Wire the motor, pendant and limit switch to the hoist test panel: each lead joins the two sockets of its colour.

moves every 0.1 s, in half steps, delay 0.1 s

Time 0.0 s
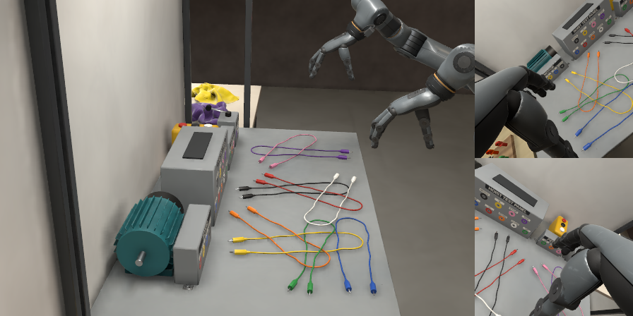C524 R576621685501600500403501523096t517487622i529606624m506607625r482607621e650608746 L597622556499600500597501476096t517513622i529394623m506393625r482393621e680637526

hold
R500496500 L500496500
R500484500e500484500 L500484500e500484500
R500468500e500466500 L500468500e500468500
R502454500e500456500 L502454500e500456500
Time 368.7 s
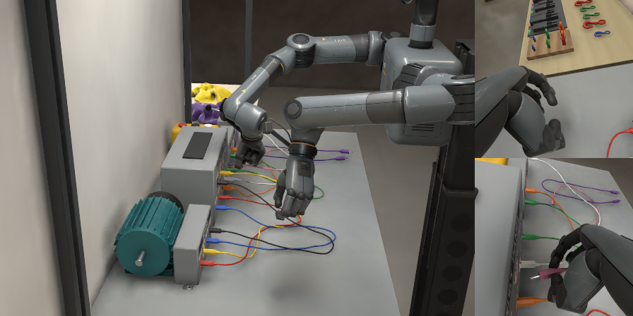C524 R506687657463593500550520584000t514534607i525555609m506546562r486544555e552606704 L527661542464593509481483597010t517472608i526435609m506456575r487459567e617588526

hold
hold
hold
hold
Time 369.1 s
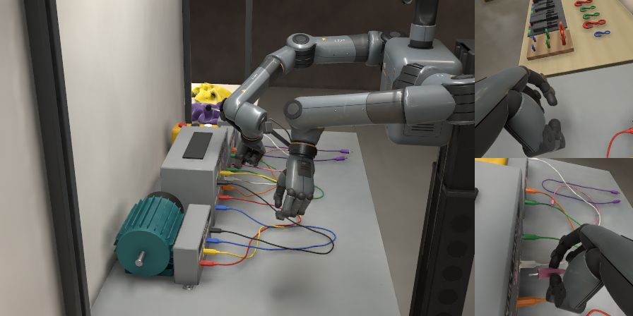C524 R506687657463593500550520584000t515534608i525555609m506545563r486543556e552606704 L528661542464593509481483597010t517472608i526435609m506456575r487459567e617588526

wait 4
R496500502500506502500
R490500503500512504500
R486500503500510502500
R486498503500506500500
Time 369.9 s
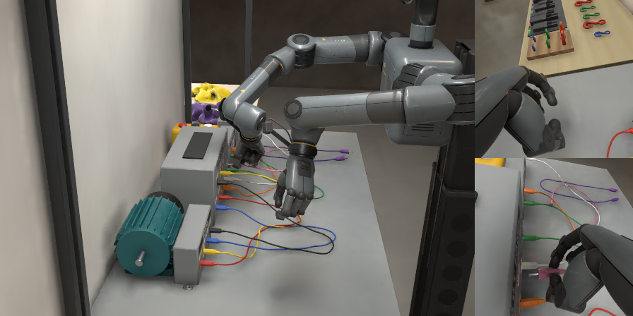C524 R505687658461592502554521581000t515534608i525555609m506545563r486543556e552607703 L528661542464593509481483597010t517472608i526435609m506456575r487459567e617588526

R488498501500504500500
R490500501
R490500501t504513494i499489493
R492500501
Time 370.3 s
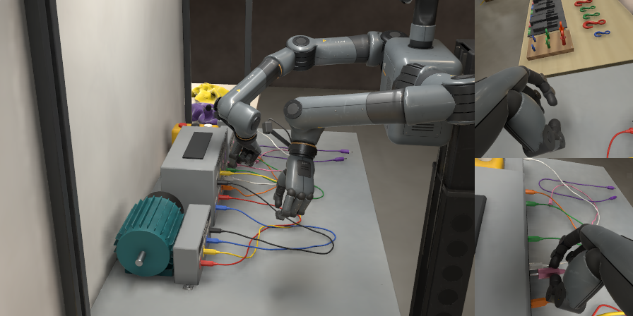C524 R502687658461592503556521580000t515534608i525555609m506545563r486543556e552608701 L527661542464593509481483597010t517472608i526435609m506456575r487459567e617588526

R496500500
hold
Rt505515492i499487491
Rt505517491i499485490
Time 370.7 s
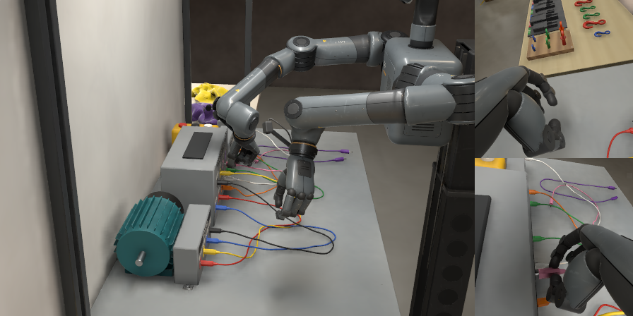C524 R502687658461592503556521580000t514534607i525555609m506545563r486543556e552608701 L528661542464593509481483597010t517472608i526435609m506456575r487459567e617588526

R496500500t506520489i499482487
R494500501500508500500t506522487i498480485
R490500499500516500500t507524485i498478483
R486500497500520500500t508523486
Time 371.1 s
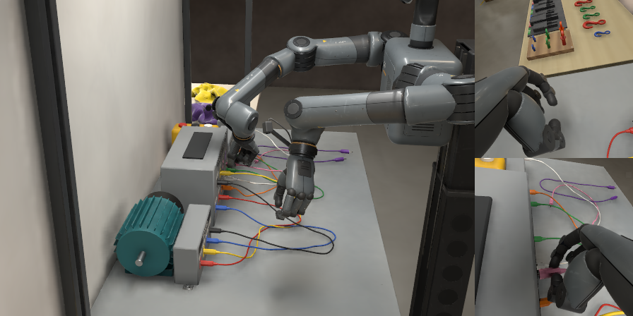C524 R501687659461592505559521578000t513535606i525555609m506545563r486543556e552609700 L528661542464593509481483597010t517472608i526435609m506456575r487459567e617588526

R486500497500518500500
R486500499500514500500
R486500499500508502500
R484500500
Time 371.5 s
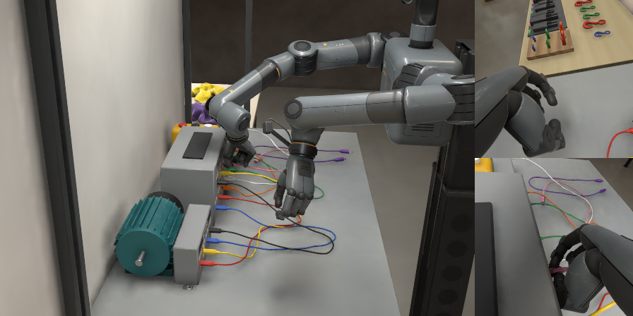C524 R499687658462592509568521570000t511537605i525554609m506545563r486543556e553611696 L528661542464593509481483597010t517472608i526435609m506456575r487459567e617588526

R484500500
R482500500500500500500
R478500502
Rt512519490
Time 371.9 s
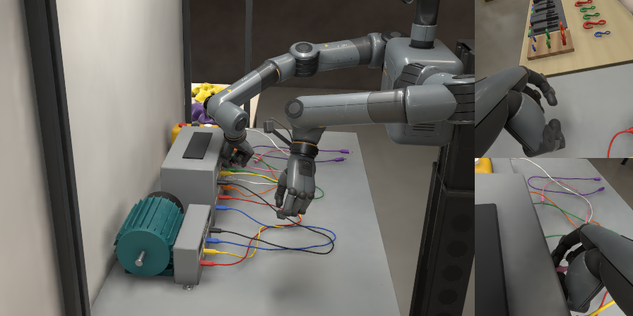C524 R497686658462592510569521569000t510539604i525555609m506545563r486543556e553611694 L528661542463593509481483597010t517472608i526435609m506456575r487459567e617588526

hold
hold
R490502501500490500500
R496502502500482500500
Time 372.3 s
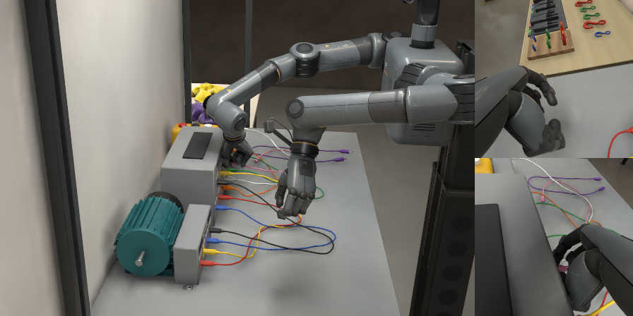C524 R497686658462592509568521570000t509540604i525555609m506545563r486543556e553612694 L528661542463593509481483597010t517472608i526435609m506456575r487459567e617588526

R500502502500482498500t511518489
R502502502500484498500
R502500502
R502500500
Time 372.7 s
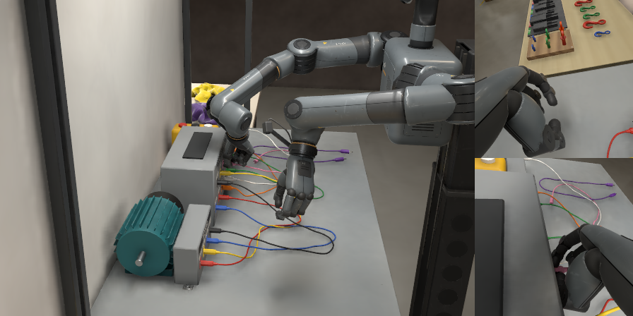C524 R497686659461592505560521577000t510538605i525555609m506545563r486543556e552609698 L528661542464593509481483597010t517472608i526435609m506456575r487459567e617588526

R502500500500498500500
hold
hold
Rt508516492i498483488
Rt503506498i500494497
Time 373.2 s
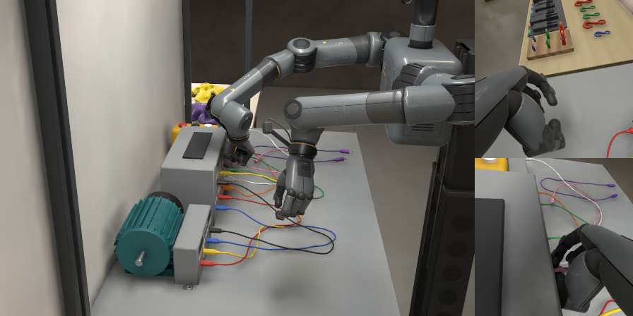C524 R498686659461592504559521578000t510538605i525555609m506545563r486543556e552609699 L527661542464593509481483597010t517472608i526435609m506456575r487459567e617588526

Rt500499500i500501500
R500500498t500499500
Rt500499499i500501499
Rt500498499i500502499
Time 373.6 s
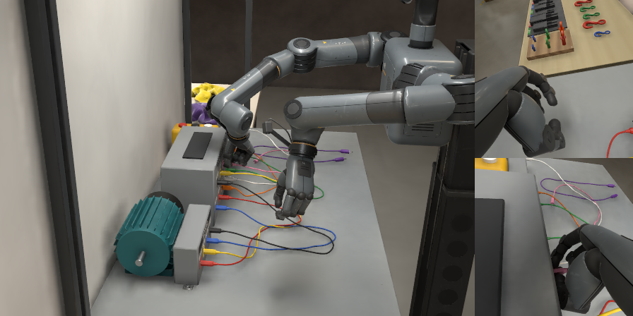C524 R498686658461592504559521578000t509536606i525556609m506545563r486543556e552609698 L528661542464593509481483597010t517472608i526435609m506456575r487459567e617588526

Rt502494500i501506500m500500502r500499502
Rt505490503i501509500m500500506r500499505
Rt507493502r500497506
Rt505497502i500503500m500500506r500498506
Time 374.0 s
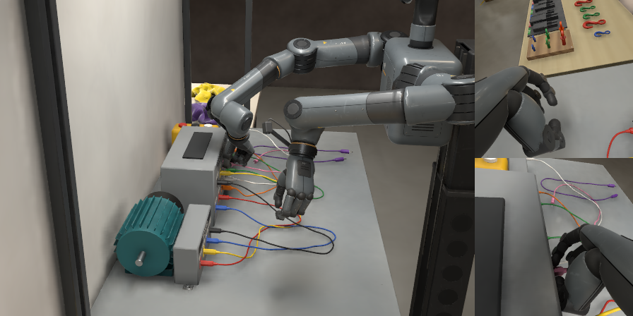C524 R498687658461592504559521578006t511531606i525562609m506545565r487542558e552609698 L527661542464593509481483597010t517472608i526435609m506456575r487459567e617588526

R500500502t504500501m500500505r500499505
R500500502t504500501i500499500m500499505r500500504
R504498502t504500500m500499504
R522486500t504500500
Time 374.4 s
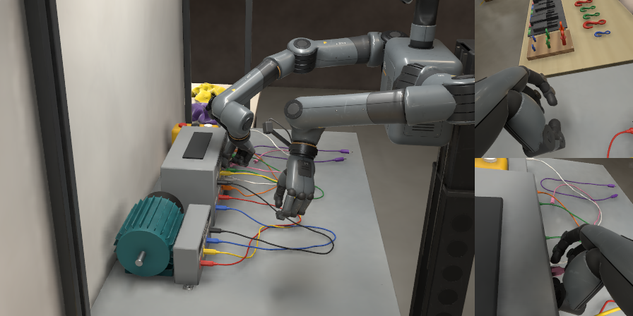C524 R498687658461592504559521578010t515528608i526565609m506544572r487540565e552609699 L528661542464593509481483597010t517472608i526435609m506456575r487459567e617588526

R544474498r500500501
R574464495500494498500t499500500
R593462503502486498500
R584480538504474500500
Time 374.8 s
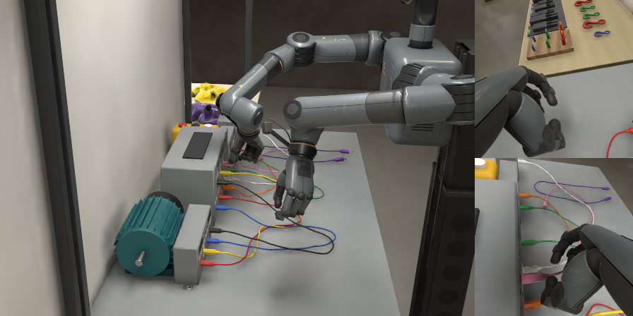C524 R510681658461592503556521580009t518528608i526565609m506544574r487540567e552602708 L527661542464593509481483597010t517472608i526435609m506456575r487459567e617588526

R559502575506460499500
R535520597506452497500
R516528603506448497500
R508532602506446497500
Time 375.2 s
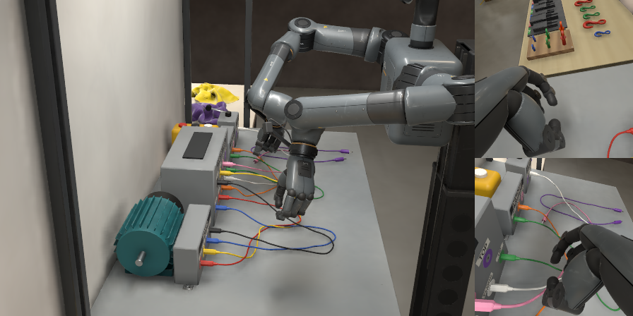C524 R521682674461592494529518594009t517528608i526565609m506544574r487540567e556595728 L528661542464593509481483597010t517472608i526435609m506456575r487459567e617588526

R505530596506444499500
R503530594506444501500
R503528594506446501500
R503530596506446501500
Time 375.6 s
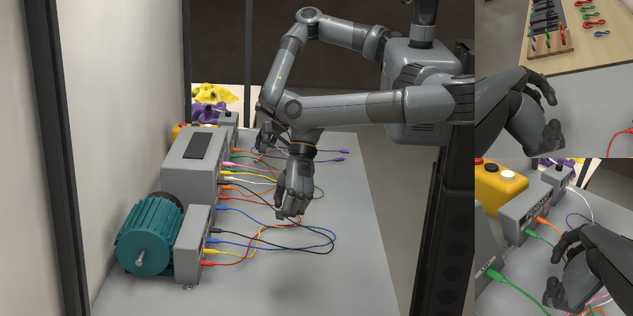C524 R522689695466592483488514598009t517528608i526565609m506544574r487540567e567590747 L528661542464593509481483597010t517472608i526435609m506456575r487459567e617588526

R501530598506446503500e569478574
R501530600504448504500e575482567
R503530598502452504500e578488563
R505530592502460504500
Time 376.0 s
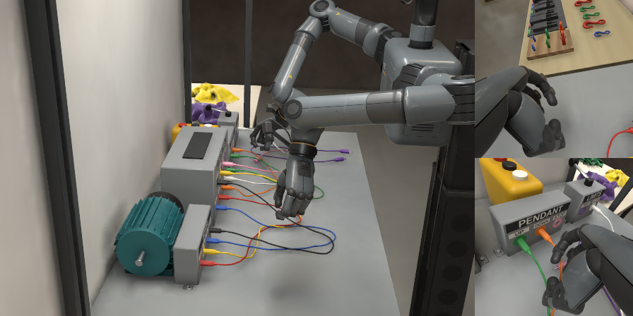C524 R523695716473593473450510586009t517528608i526565609m506544574r487540567e583587762 L527661542464593509481483597010t517472608i526435609m506456575r487459567e617588526

R506526580502470504500e562506542
R504518560502484502500e549514531 L500500500
R502512542
R500506520500500500500
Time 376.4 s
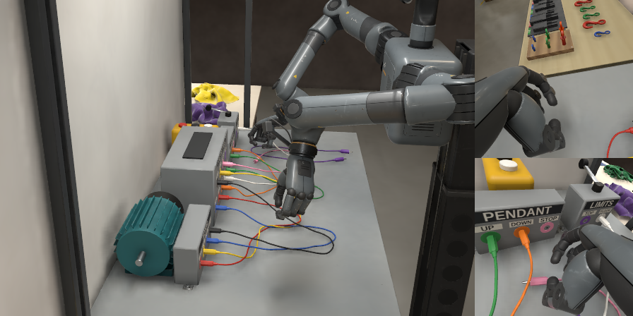C524 R524700730477593470434508575009t517528608i526565609m506544574r487540567e592588768 L528661542464593509481483597010t517472608i526435609m506456575r487459567e617588526

hold
hold
hold
R493516487500498500500
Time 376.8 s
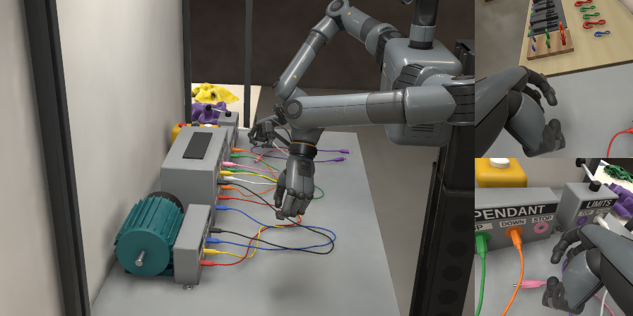C524 R524701733477593470434508575009t517528608i526565609m506544574r487540567e594589769 L528661542464593509481483597010t517472608i526435609m506456575r487459567e617588526

R488532477500496500500
R488540477500496500500
R492540483
R497532492
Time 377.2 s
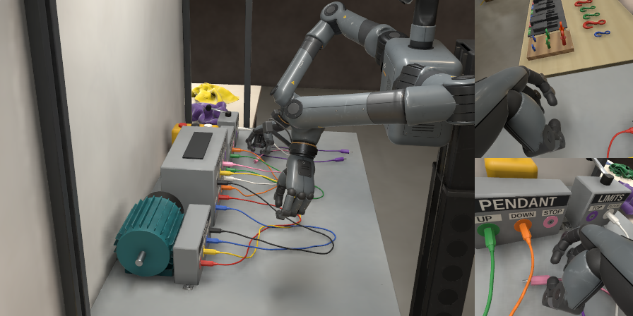C524 R522707729478593469432508573009t517528608i526565609m506544574r487540567e588593766 L528661542464593509481483597010t517472608i526435609m506456575r487459567e617588526

R500524498
R500516500
R500512500
hold
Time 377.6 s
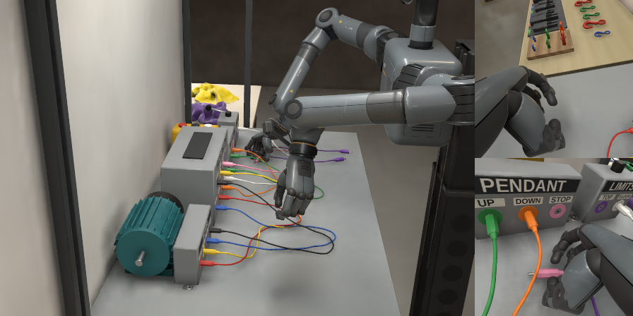C524 R521713728478592469432508573009t517528607i526565609m506544574r487540567e584597765 L528661542464593509481483597010t517472608i526435609m506456575r487459567e617588526

hold
hold
hold
Rt500504500i500495500
hold
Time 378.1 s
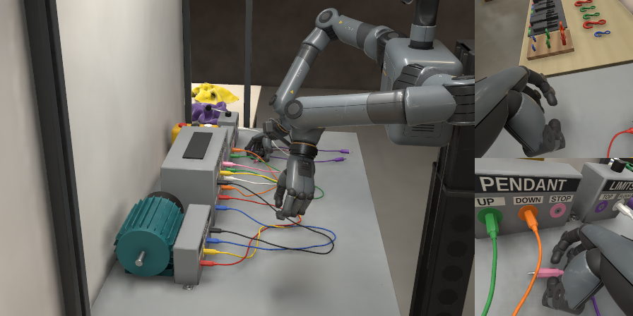C524 R521713728478592469432508573009t517528607i526565609m506544574r487540567e584597765 L528661542464593509481483597010t517472608i526435609m506456575r487459567e617588526

hold
Ri500496501
Ri500496501
Rt499501501i499496501
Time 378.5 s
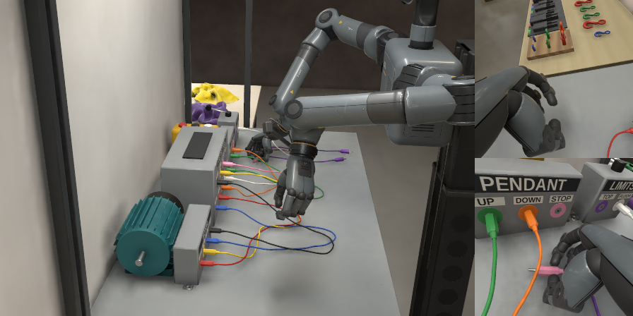C524 R521713728477592469432508573003t518532607i525559609m506544574r487540567e584597765 L528661542464593509481483597010t517472608i526435609m506456575r487459567e617588526

R502506500t500499501i500499500
Rt501509497i499491495m500500499r500500498
Rt503518491i499483488m500500497r500500497
Rt503524487i498478484
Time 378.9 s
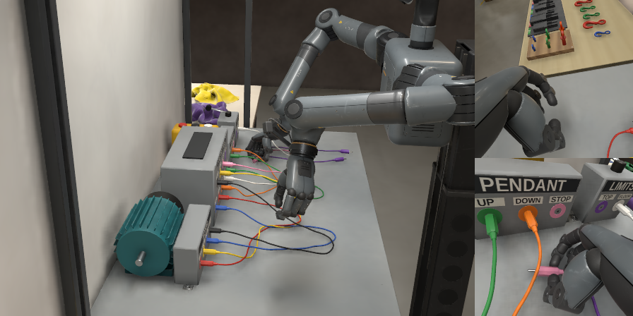C524 R521713728477592469432508573002t518532607i525557609m506544574r487540566e584597765 L528661542464593509481483597010t517472608i526435609m506456575r487459567e617588526

Rm500500497r500500497
Rt504523488m500500497r500500497
Rm500500497
Rm500500497r500500497
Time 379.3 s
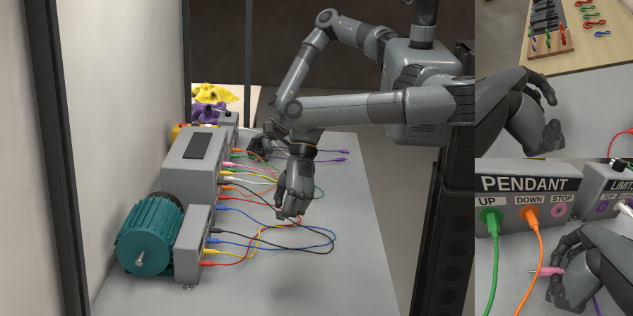C524 R521713727478592469432508573000t516534606i525555607m506544571r487540563e584597765 L528661542464593509481483597010t517472608i526435609m506456575r487459567e617588526

Rt505523488i498480486m500500497
R505500510 L498500502
R508494521m500500497r500501497
R513482535i499479485m500500497
